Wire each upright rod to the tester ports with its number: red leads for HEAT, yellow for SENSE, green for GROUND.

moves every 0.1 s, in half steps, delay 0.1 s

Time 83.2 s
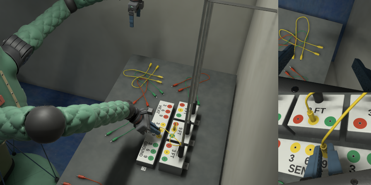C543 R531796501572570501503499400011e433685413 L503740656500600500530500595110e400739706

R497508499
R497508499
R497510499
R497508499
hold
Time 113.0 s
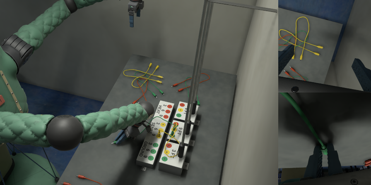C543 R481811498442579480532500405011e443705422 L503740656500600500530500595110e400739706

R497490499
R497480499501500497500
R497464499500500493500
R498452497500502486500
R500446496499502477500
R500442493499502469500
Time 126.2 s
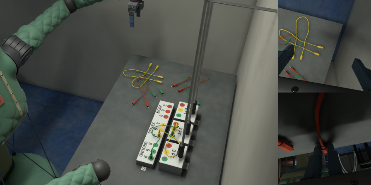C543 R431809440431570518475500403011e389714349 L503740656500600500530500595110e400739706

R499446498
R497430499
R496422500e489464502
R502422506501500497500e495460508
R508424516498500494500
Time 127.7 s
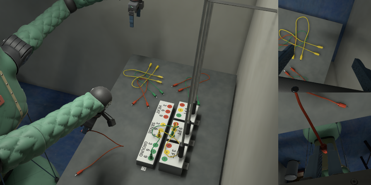C543 R453761479469595505474497404011e401675375 L503740656500600500530500595110e400739706

R545450581492502472500
R546452580492500472500
R554460577493500471500
R562472567493502471500e536462586
R574488552494502473500e536472582
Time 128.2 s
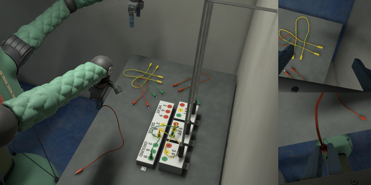C543 R468750501495600498472496404011e409661396 L503740656500600500530500595110e400739706

R584502541492500472500
R593514533492500472500
R598520530493500471500
R598522527493502471500
R598520527493502471500
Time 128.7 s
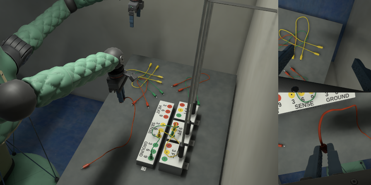C543 R494754511519598491470497405011e418659415 L503740656500600500530500595110e400739706

R601522528492500469500
R600524526492500469500e540516581
R599526524492500469500e541520583
R595526522492500469500e541526578
R582532514493500471500e538530571
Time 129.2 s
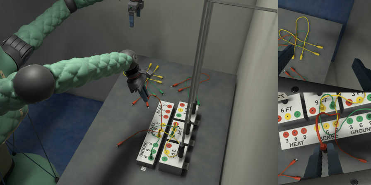C543 R524762520547587483469498405011e427661434 L503740656500600500530500595110e400739706

R570538505493500471500
R557546497493500471500
R546552490493500474500
R534550486494500480500
R526544485496500486500e533552514
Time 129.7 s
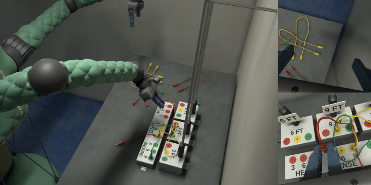C543 R537774520564574479469499405011e433667446 L503740656500600500530500595110e400739706

R519528488499502491500e531556497
R511518491e526550493
R503506493e518534498
hold
hold
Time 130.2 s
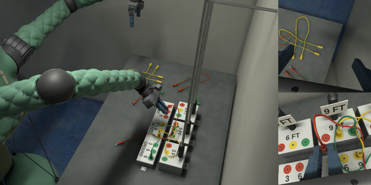C543 R540779518566571478468500405011e437674443 L503740656500600500530500595110e400739706

hold
R505502497
R515506493499500498500
R524512489
R532518487
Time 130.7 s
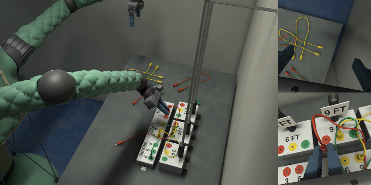C543 R543781517567571477468500405011e438677444 L503740656500600500530500595110e400738706

R535522485499500498500
R534520486e525556503
R525518491501500497500e525560494
R516516492e521554496
R506512494499500498500e516538502
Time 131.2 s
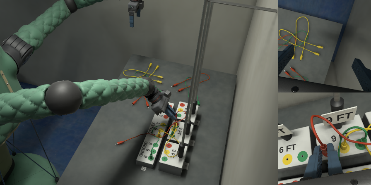C543 R552788514568570477468500405011e442687441 L503740656500600500530500595110e400739706

R499504498
R497506499
R497508499
R499508498
R499506498
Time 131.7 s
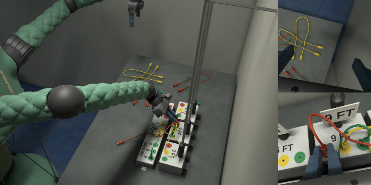C543 R552790514568570477468499405011e443689441 L503740656500600500530500595110e400738706

R496506498
R496508498
hold
hold
hold
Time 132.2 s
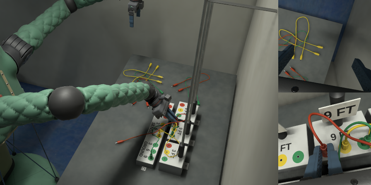C543 R552792514568569477468500405011e444690441 L503740656500600500530500595110e400738706

hold
hold
hold
hold
hold
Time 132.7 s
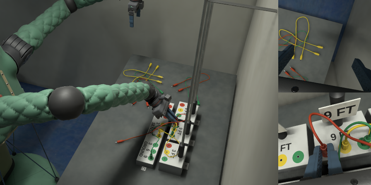C543 R552792514568569477468500405011e444690441 L503740656500600500530500595110e400738706

hold
R499506498501500502500
R499512498502500503500
R499516498500500504500
R499516498500500504500
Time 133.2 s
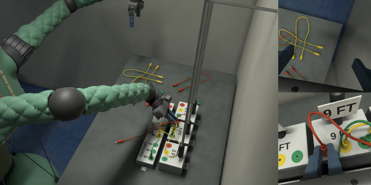C543 R552793514567570477468500405011e444691441 L502740656500600500530500595110e400738706

R499522498
R499528498502500506500
hold
hold
R499516498502498506500
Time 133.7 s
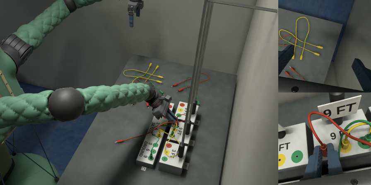C543 R552793514568570477468500405012e444692441 L502740656500600500530500595110e400738706

R499506498501498502500
R497498499500500500500
R497492499500500500500e503504512
Re504506514
R497494499
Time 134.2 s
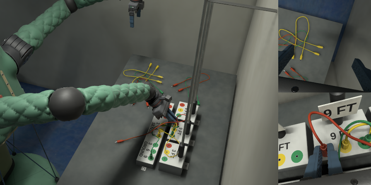C543 R552793514567570477468499405011e444691441 L503740656500600500530500595110e400739706

hold
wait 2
R497494499502500499511
hold
hold
R497494499499500498500
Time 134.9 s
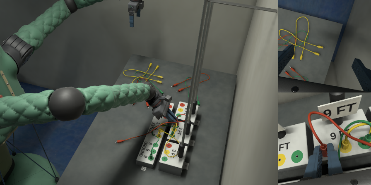C543 R552793514567570477468500405021e444691441 L503740656500600500530500595110e400739706

hold
hold
R494494499
R488488500
R477474505
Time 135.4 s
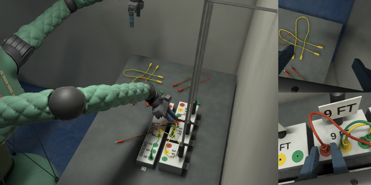C543 R552792514568570477468499405022e443690441 L503740656500600500530500595110e400739706

R462460510
R449444516499498503500e486466504
R440434517498498508500e482456505
R438420518496498517500
R438410518497496525500
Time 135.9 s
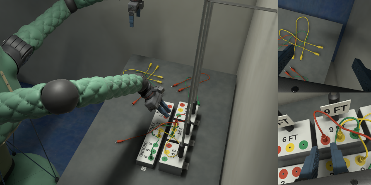C543 R540779518565572477470497405022e437677439 L502740656500600500530500595110e400739706

R438412511496494531508
R437418502496494534500
R432424487495492537500
R424434470498492537500
R418442458498492537500e478486455
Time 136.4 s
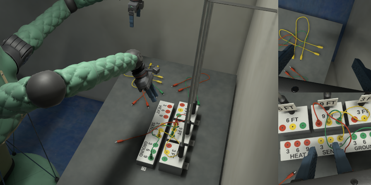C543 R523757519543587477478485403030e429667430 L503740656500600500530500595110e400739706

R415448450498490537500e479490452
R417460449499490536500e482500450
R423476450502490537500
R432502458502490537500
R447536465502490537500
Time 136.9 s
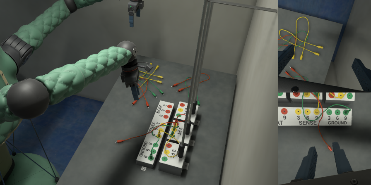C543 R501747506514597480493480402030e423666414 L502740656500600500530500595110e400739706

R460568475503490538500
R468590480505490537500
R476598485506490534500
R479600485506490534500e545588504
R482596490507490533500e544590510
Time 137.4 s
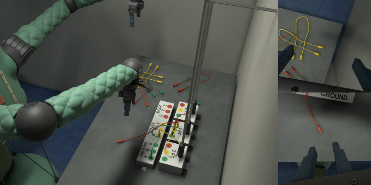C543 R492769500482597483509485402030e431685409 L503740656500600500530500595110e400739706

R487594494510490534500e545596514
R493588497509490532500
R499574498508492528500
R497560499507494522500
R496538498506496513500
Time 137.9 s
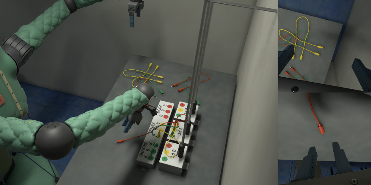C543 R491793500456589488521497402030e440706411 L503740656500600500530500595110e400739706

R496518498504498507500
hold
R497498499
hold
hold
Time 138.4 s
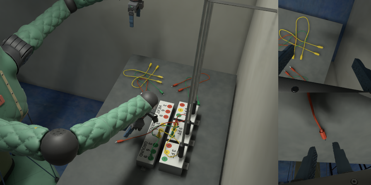C543 R490797500452587489522500402030e440709411 L502740656500600500530500595110e400739706

R496504498
R492512498
R487524499500498496500
R484532498500496493500
R483538496503496493500
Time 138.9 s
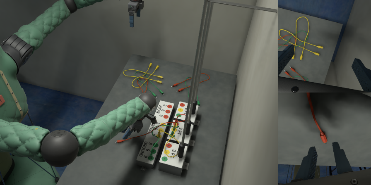C543 R488802499454588489524500403030e440711410 L503740656500600500530500595110e400739706

R483540496503496493500
R488532496
R490522499501498497500
R494514499
R496508498
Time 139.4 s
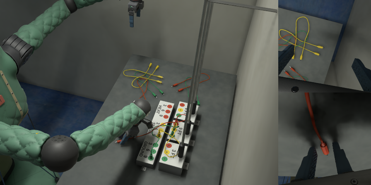C543 R486811499457590489526500403030e440715409 L503740656500600500530500595110e400739706

hold
hold
R497498499499500498470
hold
hold
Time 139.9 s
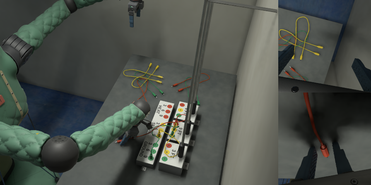C543 R486811499458590488526499403029e441715409 L503740656500600500530500595110e400739706

hold
hold
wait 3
R499488498
R499476498
R497460499500500493500e497478502
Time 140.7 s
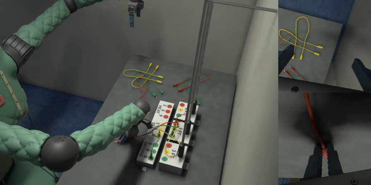C543 R486809499458590488526499403011e440714408 L503740656500600500530500595110e400739706

R498446501500502486500e491464497
R502434506502502477500e486448497
R506430513501502471500e486446500
R513428525502504466500e487442509
R521432532502504463500e489444516
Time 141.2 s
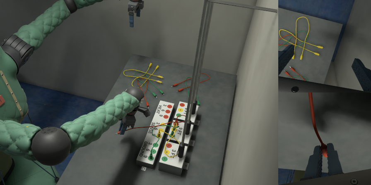C543 R488793502479597490523495403011e435698406 L502740656500600500530500595110e400739706

R525434539501504461500
R527434542503504460500
R526436540504504462500
R524436541504504462500
R525436543504504462500
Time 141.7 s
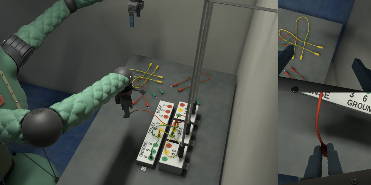C543 R496776514515599492516490402011e431682411 L503740656500600500530500595110e400739706

R527438542504504462500
R528440544506504461500
R529452545506504461500
R532468550506502461500
R535486551508502461500e515490557
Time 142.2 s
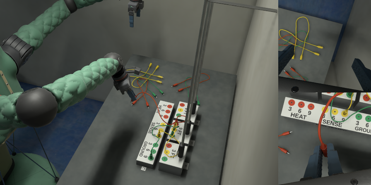C543 R504763527549587495509490401011e428671420 L502740656500600500530500595110e400739706

R535508544508502461500
R534526531507502462500
R530542514507502460500
R527552502508502461500
R526554493510502463500e536566512
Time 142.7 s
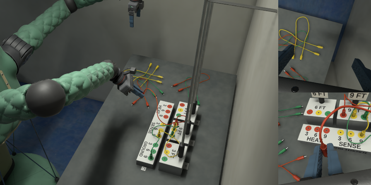C543 R515773534579562500503496400011e434676428 L503740656500600500530500595110e400738706

R524556489508502464500e537572510
R521550491507500470500e534572509
R519542493505500478500e529564508
R515530493504500488500e522548508
R507518496501500494500
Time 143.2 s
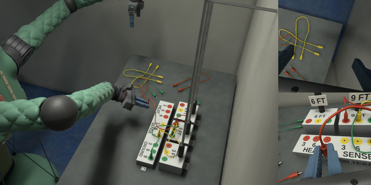C543 R520785532590545502503500400011e441690429 L503740656500600500530500595110e400739706

R501506497
hold
hold
R511500498
R525506498
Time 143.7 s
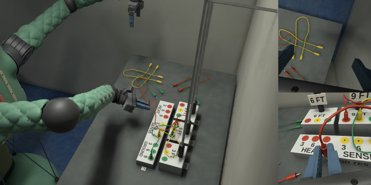C543 R522786532590544502502500400011e442692429 L502740656500600500530500595110e400739706

R535510499e512524516
R542512499e513524520
R543512501e514528522
R543512501e514530517
R542510499e514530517
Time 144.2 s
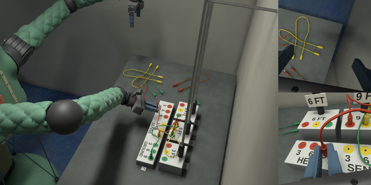C543 R534790532590544502502500400011e444697432 L503740656500600500530500595110e400739706

R542510499e514530522
R535512499e514530522
R528514499e513530520
R514510500
R502508499
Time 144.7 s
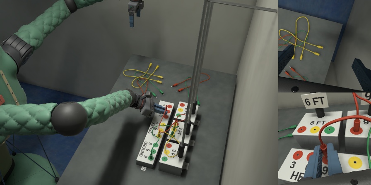C543 R543794532590544502502500400011e446702434 L503740656500600500530500595110e400739706

R496508498
R496508498
R497508499
R497510499
R499514498
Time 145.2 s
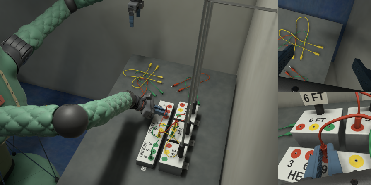C543 R543797532590544502503500400011e447705434 L502740656500600500530500595110e400739706

R499516498499500503500e507518515
R499514498e506514517
R499514498499500503500
R501522497500500507500
R501528497
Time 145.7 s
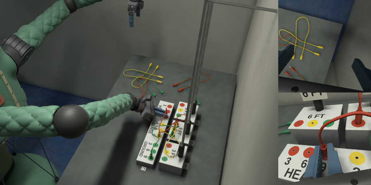C543 R543799532590544502503500400011e447706435 L502739656500600500530500595110e400738706

hold
R501530497499500510500
hold
hold
R501518497500500507500
R499506498500500504500e503502512
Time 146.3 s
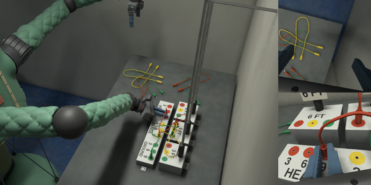C543 R543800532590543503503500400011e447707435 L502740656500600500530500595110e400738705

R498498497499500503500
R498494497498500501500
hold
hold
hold
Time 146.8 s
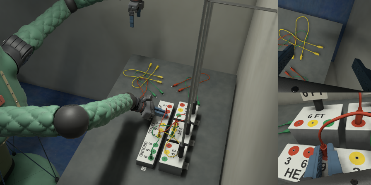C543 R543799532590544503503500400011e447705435 L503740656500600500530500595110e400739706

hold
hold
R498494497500502500512
hold
hold
hold
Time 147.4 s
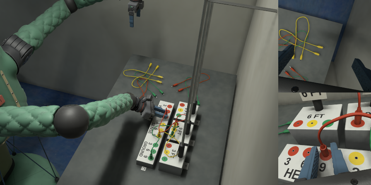C543 R543799532590544502502500400023e447705435 L503740656500600500530500595110e400739706

R493490500
R484478501
R470460498e494478499
R456440498e487460491
R444424498e482448490
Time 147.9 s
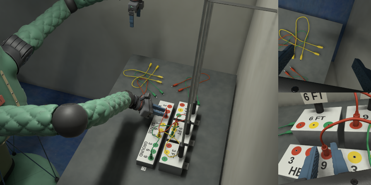C543 R538793532590544502502500400023e444698432 L503740656500600500530500595110e400739706

R437418498e478444488
R444424498e479448490
R457442496e484464494
R473464498e493482500
R488486500e502498506
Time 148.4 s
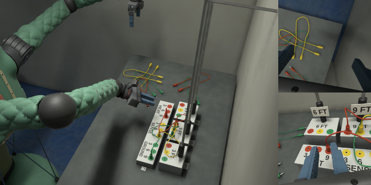C543 R524775532590544502502500400023e438685428 L502740656500600500530500595110e400739706

hold
hold
hold
R489488486502500499507
R479478471504498500500
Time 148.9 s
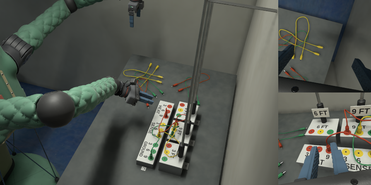C543 R524774532590544502502500400023e438684427 L503740656500600500530500595110e400738706

R467466448506498501500e474484445
R454456432509498503500e461474428
R446450423509498503500e451474413
R445446419509498503500e442476406
R445448419510498505500e437480405
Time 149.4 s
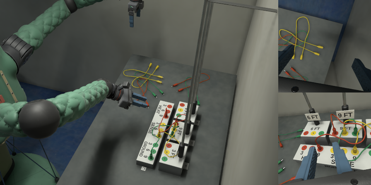C543 R513764515589546507504507400030e424676404 L502740656500600500530500595110e400739706

R446448420510498505500e433480410
R444448417510498505500e424480408
R445448419509498503500e421484413
R445448419509498503500e414488415
R446448420510498505500e409490421
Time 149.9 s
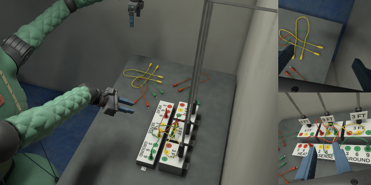C543 R496749491586549514506518402030e401671378 L502740656500600500530500595110e400739706

R445448419510498505500e403492422
R443450415510498505500e395494425
R443452418510498505500e394498430
R444452417509498506500e391502437
R444452417509498506500e385504443
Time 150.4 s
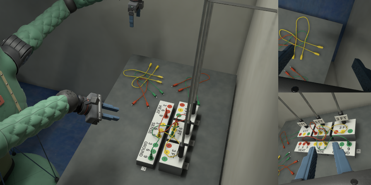C543 R483737471584551520507527404030e369669356 L502740656500600500530500595110e400739706

R443454418510498505500e384508449
R443454415510498505500
R445454419509498506500e394548447
R444454417509498506500e394560449
R445456419509498506500e399566453
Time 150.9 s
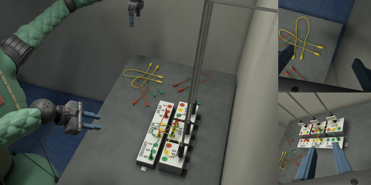C543 R468725448580553527507536407030e334679341 L502740656500600500530500595110e400739706

R449464424509498506500e416580459
R454480432509498506500e432574468
R470514453509498506500e457552480
R483546473509498506500
R492570491509498506500
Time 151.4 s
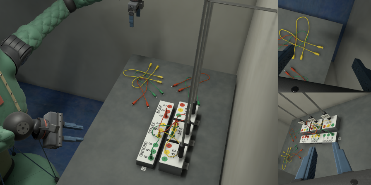C543 R457722431577555533507544411030e317697333 L502740656500600500530500595110e400739706

R496574498508500505500
R496560498507500503500
R496536498504498502500
R496518498
hold
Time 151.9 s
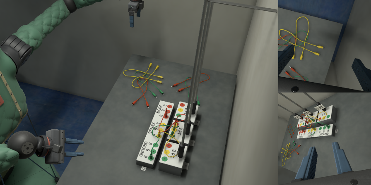C543 R456737430574556537506550413030e317704331 L503740656500600500530500595110e400739706

hold
hold
hold
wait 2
L499498498502502499500
L502500499
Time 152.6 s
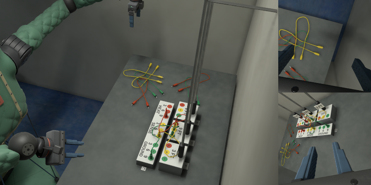C543 R456738430574556537506550413030e317704331 L503740656500600500531500595110e400739706

L502502499502502496500
L504502500502502496500
L504504500502504496500
L504504500504504495500
L506506498506506494500
